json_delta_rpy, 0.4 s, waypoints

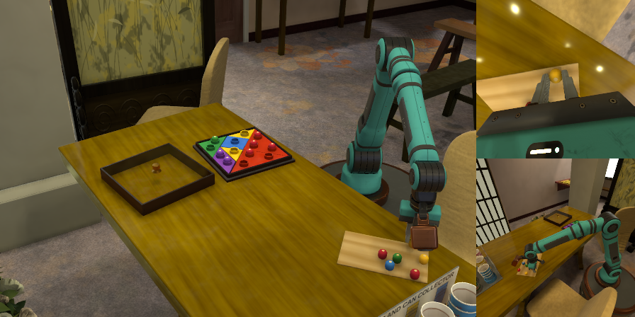R 540 574 34, 0 0 -100, -58 81 0, 25. Base. Camera 1700 1205 1041, -53 -68 -51, -79 61 0

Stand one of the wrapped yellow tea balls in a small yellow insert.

{"arm": {"position": {"x": -0.3, "y": -15.0, "z": 25.8}, "rotation": {"roll": 0.1, "pitch": -0.1, "yaw": 0.0}, "grip": 0.21}, "base": {"forward": 0.1, "left": 0.1, "turn_left": 0.0}}
